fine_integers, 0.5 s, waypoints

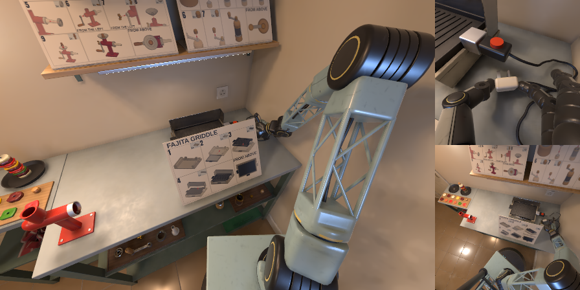R 773 -2 40, 60 50 -63, 67 -74 4, 43, tips 0 -36 175, 30 96 176, 0 31 177, -30 95 176. Base. Camera 20 201 704, 69 -2 -72, -3 -100 0
77270,-177,4017,-24279,-9565,-11848,4333,0,-3592,17530,3034,9570,17609,0,3071,17663,-3034,9487,17646,0,0,0

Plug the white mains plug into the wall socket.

76924,-303,5374,-24259,-9414,-11707,2850,0,-2817,17376,3034,9537,17624,0,2005,17487,-3034,9479,17653,2,-2,-6
